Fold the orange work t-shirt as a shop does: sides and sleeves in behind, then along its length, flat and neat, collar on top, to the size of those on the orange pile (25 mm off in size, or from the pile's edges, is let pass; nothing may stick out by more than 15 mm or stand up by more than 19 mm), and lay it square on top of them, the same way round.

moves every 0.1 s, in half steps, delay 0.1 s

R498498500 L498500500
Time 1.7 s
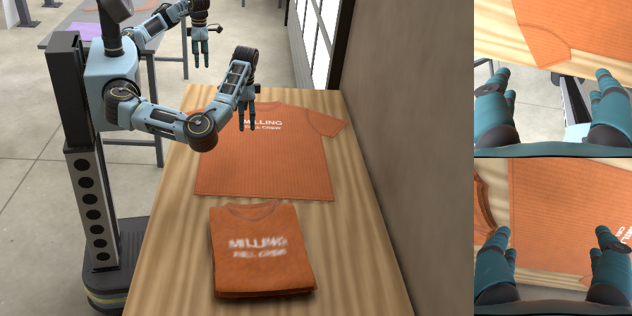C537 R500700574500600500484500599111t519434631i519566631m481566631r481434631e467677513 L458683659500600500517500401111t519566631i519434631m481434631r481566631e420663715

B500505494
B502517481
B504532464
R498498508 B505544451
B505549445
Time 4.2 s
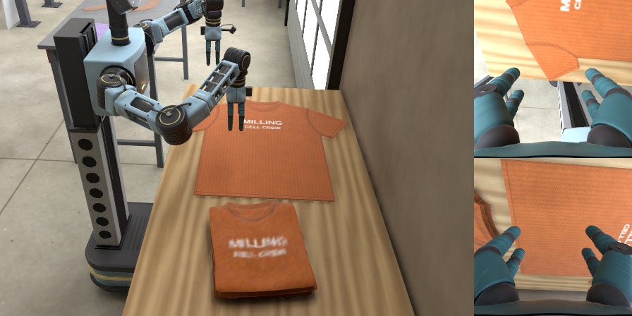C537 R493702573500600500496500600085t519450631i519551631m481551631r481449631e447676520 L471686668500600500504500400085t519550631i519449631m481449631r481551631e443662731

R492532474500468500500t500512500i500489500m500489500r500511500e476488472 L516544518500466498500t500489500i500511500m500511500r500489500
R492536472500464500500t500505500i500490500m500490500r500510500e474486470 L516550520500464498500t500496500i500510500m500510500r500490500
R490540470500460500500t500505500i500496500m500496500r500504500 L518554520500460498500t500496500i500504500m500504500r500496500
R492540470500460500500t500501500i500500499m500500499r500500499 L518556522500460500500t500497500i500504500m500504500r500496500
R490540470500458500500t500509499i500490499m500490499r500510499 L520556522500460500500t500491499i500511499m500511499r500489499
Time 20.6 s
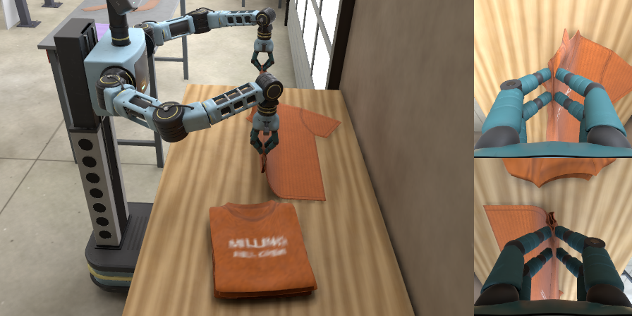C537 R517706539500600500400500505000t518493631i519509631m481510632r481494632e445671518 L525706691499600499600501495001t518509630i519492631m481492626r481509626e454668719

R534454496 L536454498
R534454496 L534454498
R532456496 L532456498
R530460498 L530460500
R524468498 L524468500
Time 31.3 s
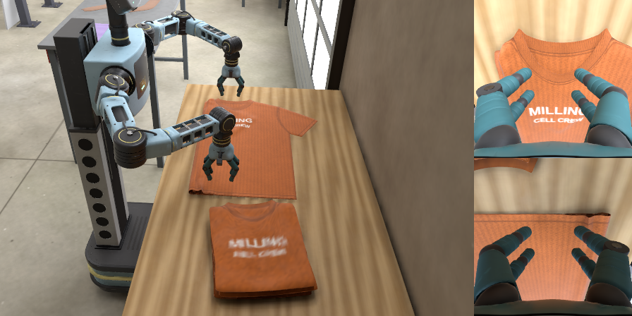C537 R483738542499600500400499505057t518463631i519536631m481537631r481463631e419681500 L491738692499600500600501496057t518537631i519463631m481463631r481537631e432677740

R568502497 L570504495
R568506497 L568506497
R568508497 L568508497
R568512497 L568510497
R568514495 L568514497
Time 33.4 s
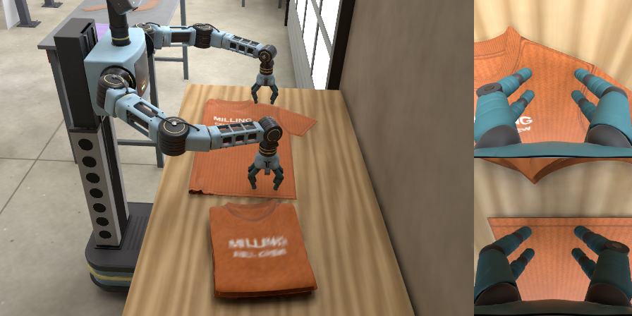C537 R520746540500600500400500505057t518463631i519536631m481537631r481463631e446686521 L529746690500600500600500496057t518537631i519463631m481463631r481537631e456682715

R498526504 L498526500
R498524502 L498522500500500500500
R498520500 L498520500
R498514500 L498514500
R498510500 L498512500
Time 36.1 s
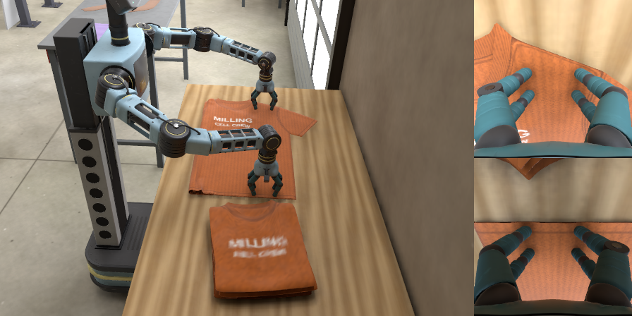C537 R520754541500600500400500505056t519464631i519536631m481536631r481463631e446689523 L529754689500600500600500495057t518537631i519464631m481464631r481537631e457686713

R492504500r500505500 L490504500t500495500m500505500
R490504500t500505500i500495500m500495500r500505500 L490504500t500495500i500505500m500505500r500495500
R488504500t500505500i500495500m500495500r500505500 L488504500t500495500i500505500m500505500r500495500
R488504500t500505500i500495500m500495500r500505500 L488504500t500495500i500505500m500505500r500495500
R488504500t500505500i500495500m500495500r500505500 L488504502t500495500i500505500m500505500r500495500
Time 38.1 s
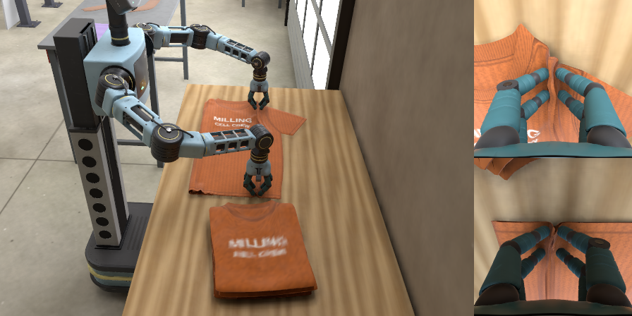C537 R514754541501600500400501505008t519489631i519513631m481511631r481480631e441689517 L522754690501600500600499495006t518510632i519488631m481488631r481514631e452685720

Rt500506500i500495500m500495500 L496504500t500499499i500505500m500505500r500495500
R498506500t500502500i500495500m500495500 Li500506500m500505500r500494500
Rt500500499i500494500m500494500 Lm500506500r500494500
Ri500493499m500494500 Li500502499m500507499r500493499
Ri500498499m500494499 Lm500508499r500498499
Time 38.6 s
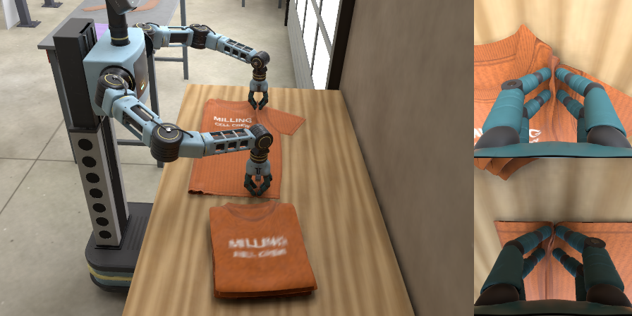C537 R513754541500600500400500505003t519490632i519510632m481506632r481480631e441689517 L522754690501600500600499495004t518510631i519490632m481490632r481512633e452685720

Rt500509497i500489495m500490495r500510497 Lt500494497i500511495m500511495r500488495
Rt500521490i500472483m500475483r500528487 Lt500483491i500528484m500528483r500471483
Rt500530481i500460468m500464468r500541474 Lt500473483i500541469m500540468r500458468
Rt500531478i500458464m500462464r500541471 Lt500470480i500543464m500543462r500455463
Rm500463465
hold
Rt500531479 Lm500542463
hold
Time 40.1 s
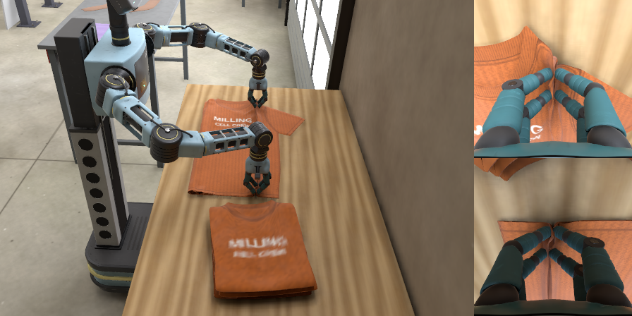C537 R512751541500600500400500505000t518492631i519508631m481501630r481484630e440688515 L520751690500600500600500495000t518509631i519493631m481493631r481509631e451684722

R468450498 L466450504
R460448500 L460448506
R456446499 L456446505
R452446501 L452446505
R450448499 L450448503
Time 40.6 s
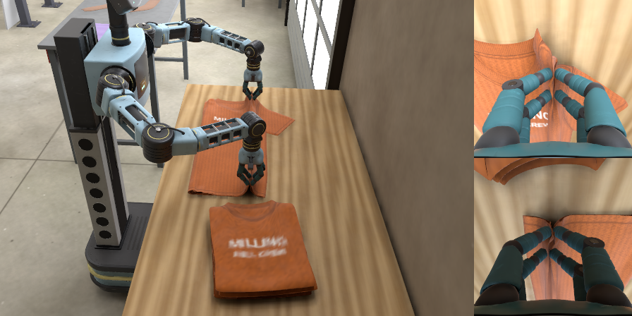C537 R506741541501600500400501505000t518492631i519508631m481501630r481484630e435684510 L514741691501600500600499495000t518509631i519493631m481493631r481509631e446680728

R448448501 L450448503
R448448501 L450448503
R450446501 L450448503
R450448501 L450448505
R450448501 L450448503
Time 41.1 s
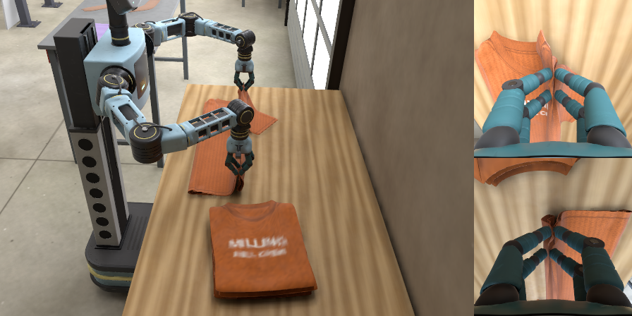C537 R495729541501600500400501505000t518492631i519508631m481501630r481484630e427680503 L503729692501600500600499495000t518509631i519493631m481493631r481509631e438676736

R448450501 L448448503
R446450501 L446450503
R446452501 L446452503
R444452501 L444454505
R444454501 L444454505
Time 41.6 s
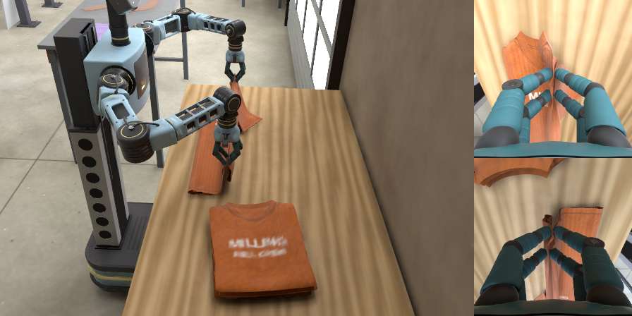C537 R485720541501600500400501505000t518492631i519508631m481501630r481484630e421677500 L493720692501600500600499495000t518509631i519493631m481493631r481509631e433674739

R444454501 L444454505
R442456501 L444456503
R440456501 L442456503
R440458501 L440458505
R440460501 L438460505
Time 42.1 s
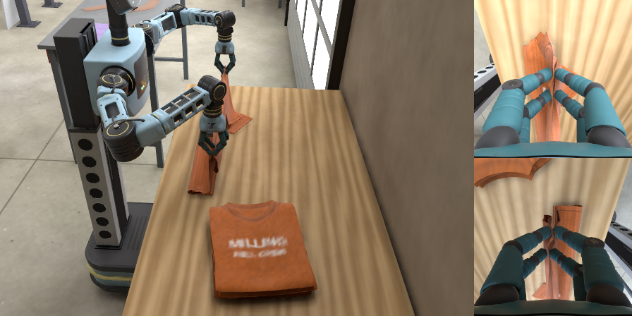C537 R474710542501600500400501505000t518492631i519508631m481501630r481484630e414674497 L482710693501600500600499495000t518509631i519493631m481493631r481509631e426671743

R438462501 L438462503
R438464501 L440464503
R440468501 L440466503
R444470501 L444472503
R448474503 L448474503
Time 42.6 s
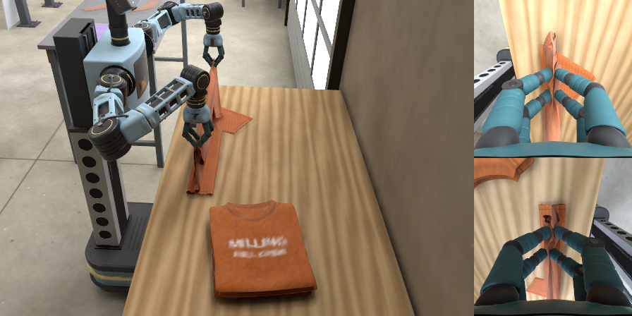C537 R461703542501600500400501505000t518492631i519508631m481501630r481484630e406671495 L469703694501600500600499495000t518509631i519493631m481493631r481509631e418670746

R454478501 L456478503
R462482502 L462482504502500502500
R468486502 L468486502
R476490502 L476490502
R484494500 L484492502
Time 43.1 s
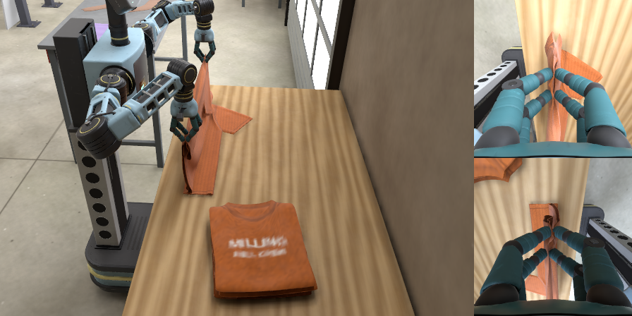C537 R452698543501600500400501505000t518492631i519508631m481501630r481484630e400670494 L461699694501600501600499495000t518509631i519493631m481493631r481509631e412669747

L490496502
hold
hold
R498498500
hold
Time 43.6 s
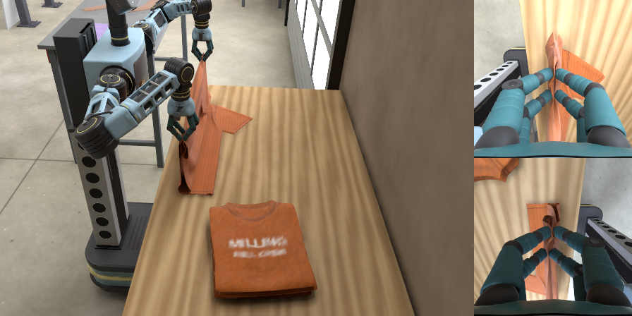C537 R451698543500600500400500505000t518492631i519508631m481501630r481484630e398669494 L459698694500600501600500495000t518509631i519493631m481493631r481509631e411669748

hold
hold
hold
hold
hold
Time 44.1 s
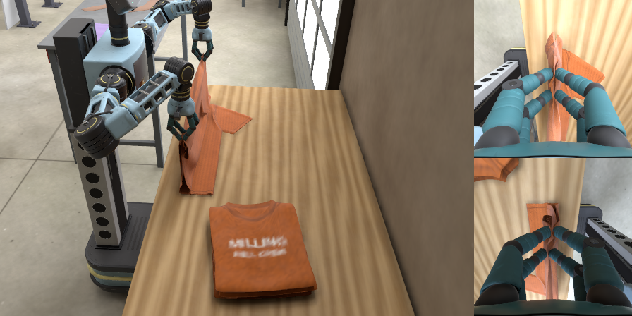C537 R451698543500600500400500505000t518492631i519508631m481501630r481484630e398669494 L459698694500600501600500495000t518509631i519493631m481493631r481509631e411669748

hold
hold
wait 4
R494494500 L496494500
R490488500 L492488500
R486482500 L488480502
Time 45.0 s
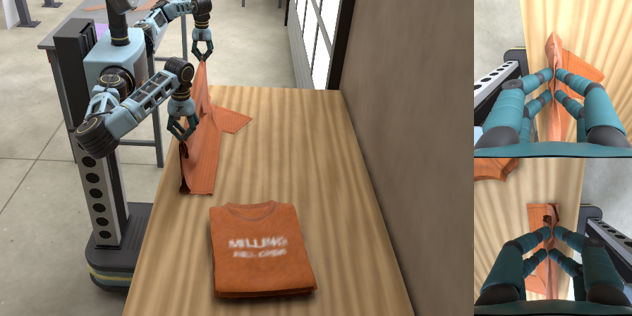C537 R451698543500600500400500505000t518492631i519507631m481501630r481484630e398669494 L459698694500600501600500495000t518509631i519493631m481493631r481509631e411669748

R484476498 L484476502
R484472500 L482474502
R482472500 L482472502
R482472500 L482472502
R482472500 L482472502
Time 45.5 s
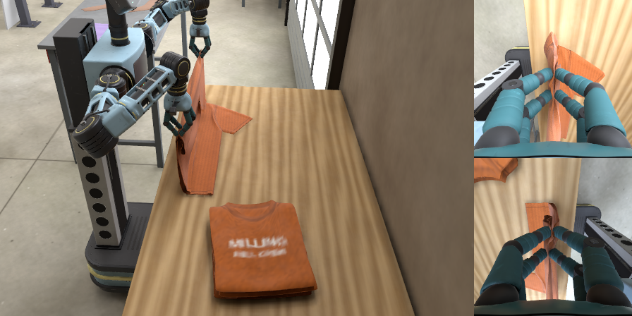C537 R448693543500600500400500505000t518492631i519507631m481501630r481484630e398669494 L456693694500600501600500495000t518509631i519493631m481493631r481509631e411668748

R484476500 L484476502
R488480500 L488480502
R492488500 L492488502
hold
hold
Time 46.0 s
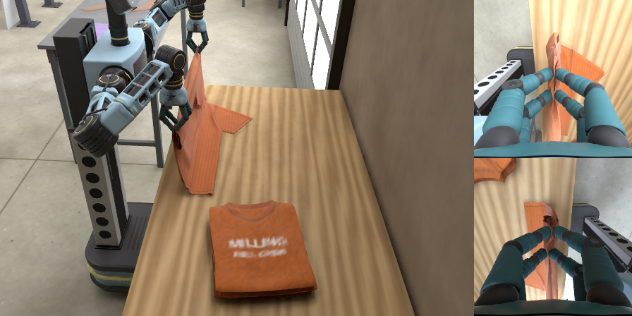C537 R445688543500600500400500505000t518492631i519507631m481501630r481484630e398668494 L453688695500600501600500495000t518509631i519493631m481493631r481509631e411668748

hold
hold
hold
hold
hold
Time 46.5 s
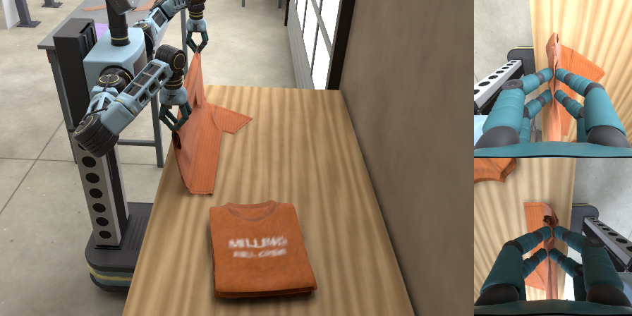C537 R445688543500600500400500505000t518492631i519507631m481501630r481484630e398668494 L453688695500600501600500495000t518509631i519493631m481493631r481509631e411668748

hold
hold
hold
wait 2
R498506498 L500506500
R500514498 L502514500
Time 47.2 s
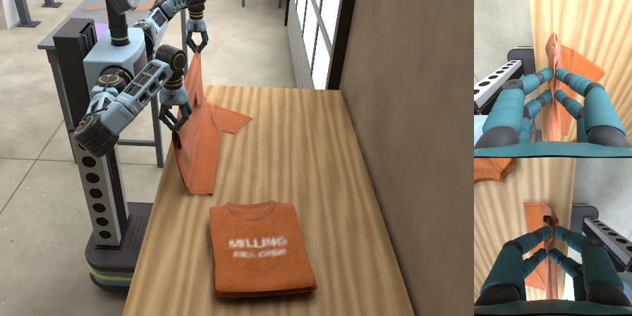C537 R445688543500600500400500505000t518492631i519507631m481501630r481484630e398668494 L453688695500600501600500495000t518509631i519493631m481493631r481509631e411668748

R504526498 L506526500
R508536500 L512534500
R520542498 L524540500
R532542498 L534542500
R542542497 L542542499
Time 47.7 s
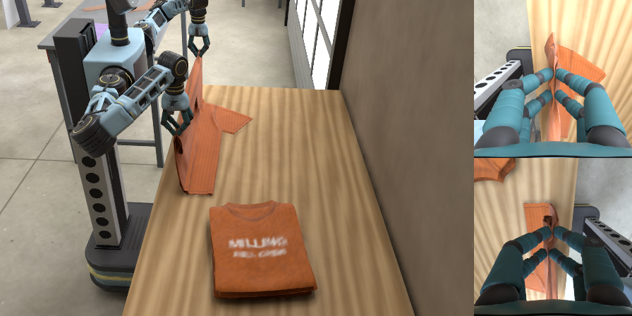C537 R447694543500600500400500505000t518492631i519507631m481501630r481484630e397669494 L455694694500600501600500495000t518509631i519493631m481493631r481509631e410668748

R548540497 L548540499
R550538497 L550538499
R550536497 L550536499
R552534499 L552536499
R552534499 L552534499
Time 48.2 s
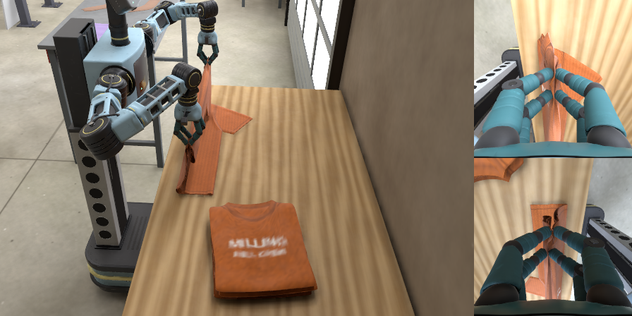C537 R457702542499600500400499505000t518492631i519508631m481501630r481484630e402671494 L465702694499600501600501495000t518509631i519493631m481493631r481509631e415670747

R552536497 L552536499e530502488
R550538497 L552536497
R550538497 L550536499500500498500
R548538497 L550536499
R546534499 L546536499
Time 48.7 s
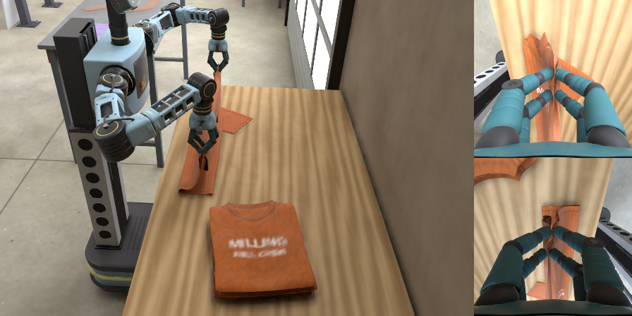C537 R468710542499600500400499505000t518492631i519508631m481501630r481484630e409673496 L477710693499600501600501495000t518509631i519493631m481493631r481509631e422671744

R540530498 L540532498
R532524498 L532526500
R522518498e516500504 L522518500
R512510498 L512510500e508500498
hold
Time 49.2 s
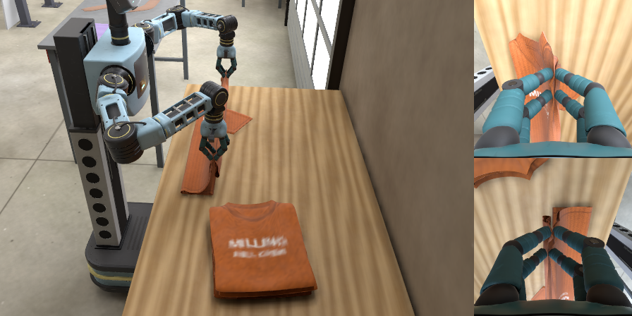C537 R476716541499600500400499505000t518492631i519508631m481501630r481484630e415676497 L485716693499600501600501495000t518509631i519493631m481493631r481509631e428673742

hold
hold
hold
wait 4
R504504500 L504504500
R512510498 L512510500
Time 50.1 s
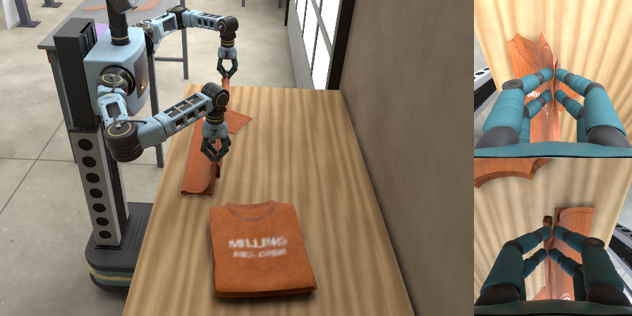C537 R477717541500600500400500505000t518492631i519508631m481501630r481484630e415674497 L486717693500600501600500495000t518509631i519493631m481493631r481509631e428672742

R522518498 L524518500
R530526496 L532524500
R536532494 L540530500
R542538495 L546536501
R544542495 L548540501
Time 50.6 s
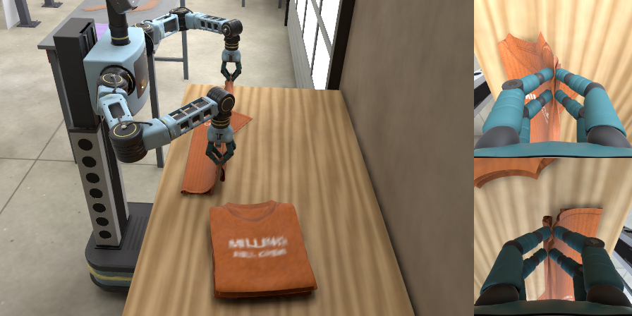C537 R482721541499600500400499505000t518492631i519508631m481501630r481484630e418676499 L491721693499600501600501495000t518509631i519493631m481493631r481509631e431674740

R546544497 L548544501
R544546497 L546546501
R544546497 L546548501
R542548497 L544548501
R542548497 L544550499
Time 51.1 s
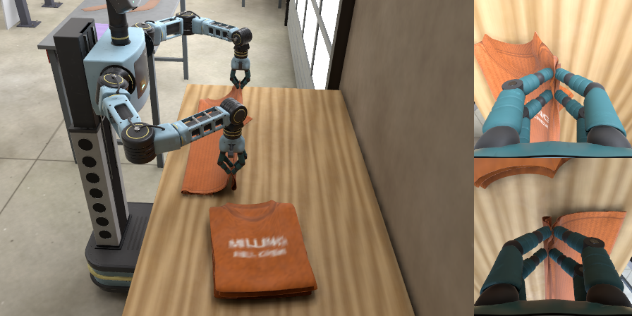C537 R491730540499600500400499505000t518492631i519508631m481501630r481484630e425679502 L501730693499600501600501495000t518509631i519493631m481493631r481509631e438677736

R540550496 L542550499
R540550496 L540552498
R538552496 L538552500
R538552498 L538552500
R532548498 L534550500
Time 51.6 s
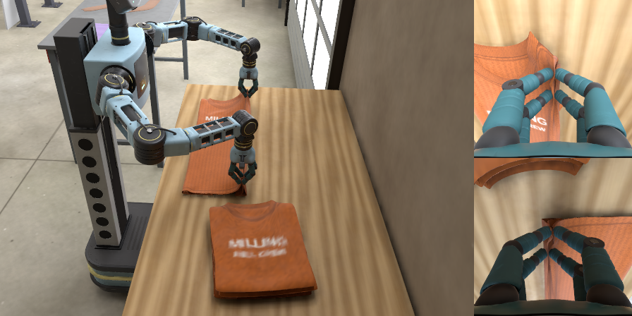C537 R500741539499600500400499505000t518492631i519508631m481501630r481484630e431683507 L510741692499600501600501495000t518509631i519493631m481493631r481509631e444681730

R530542498 L530546500e526512472
R522534496 L524536500
R516526498 L516526500
R508514498 L508514500
L502506502
